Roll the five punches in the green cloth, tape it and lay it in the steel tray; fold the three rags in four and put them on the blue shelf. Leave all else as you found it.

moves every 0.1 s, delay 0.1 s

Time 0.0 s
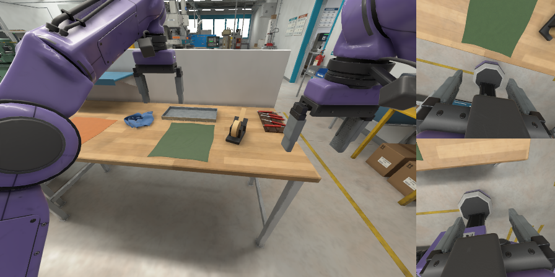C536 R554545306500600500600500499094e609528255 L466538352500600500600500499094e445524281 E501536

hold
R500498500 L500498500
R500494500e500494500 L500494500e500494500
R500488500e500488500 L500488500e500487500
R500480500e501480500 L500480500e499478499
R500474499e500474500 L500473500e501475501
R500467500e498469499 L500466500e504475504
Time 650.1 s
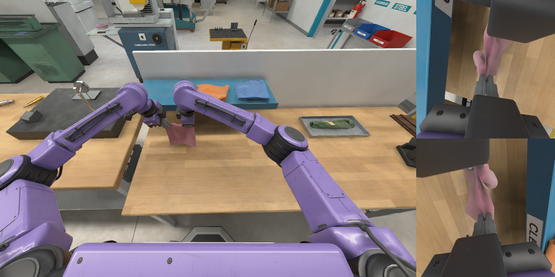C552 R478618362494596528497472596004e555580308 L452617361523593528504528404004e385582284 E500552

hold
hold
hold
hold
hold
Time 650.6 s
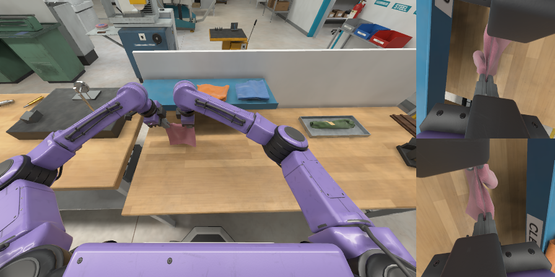C552 R478618362494596528497472596004e555580308 L452617361523593528504528404004e385582284 E500552

hold
hold
hold
hold
R501504498501500500500 L501504498501501500500
R501510496502500500500 L501509495502501500500
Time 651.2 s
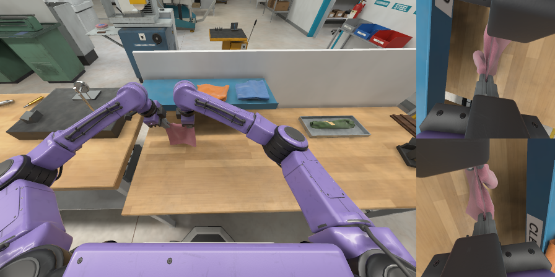C552 R478618362494596528497472596004e555580308 L452618361523593528503528404004e385582284 E500552

R502516491504500500500 L502515490504501500500
R503519486506500500500 L503518485506500500500
R504518480507500500500e518513499 L504517480507500500500
R505515476507499500500e521513498 L504515476507500500500
R505513474507499500500e519512498 L505512474507500500500
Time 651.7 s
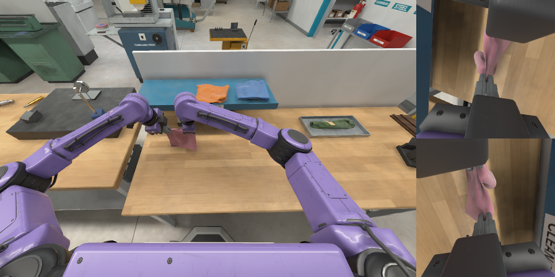C552 R480625355493593536497464593004e561584308 L453624355523591536503536407004e381584278 E500552

R505513473506500500500e517509498 L505512472507500500500
R505514474506500500500e515508498 L504513473506500501500
R504516474505500500500e514509497 L504516474505500501500
R504517475504500500500e512510497 L504517475504500500500
R504518475504500500500 L504518475504500500500
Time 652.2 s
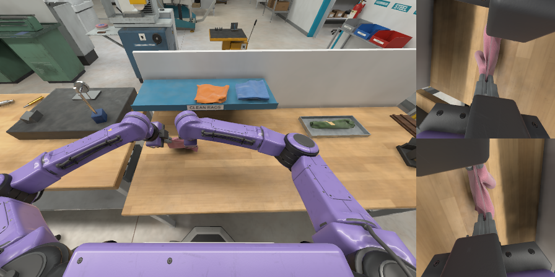C552 R481630346493590543497457590004e567588307 L455629346522588542503542409004e376585271 E500552

R504518476504500500500 L503519475504501500500
R504519475504500500500 L503519475504501500500
R504519476504500500500e507511496 L503519476504500500500
R504520476504500500500 L503519476504500500500
R504520477503500500500 L504520477504500500500
